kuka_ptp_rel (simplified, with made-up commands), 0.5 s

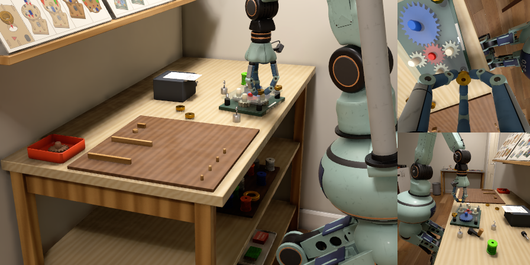R joints 33 1 132 9 38 -163, 260 -179 81, 0 0 -100, -54 84 0, 24, tips 0 -20 146, 17 10 147, -17 10 146. Torso joints 155. Base. Camera -100 1387 554, 32 -88 -36, -94 -33 -1

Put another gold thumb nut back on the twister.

PTP_REL {A1 -0.27, A2 2.26, A3 0.91, A4 0.67, A5 -3.17, A6 -0.59}
GRIP(8.8)
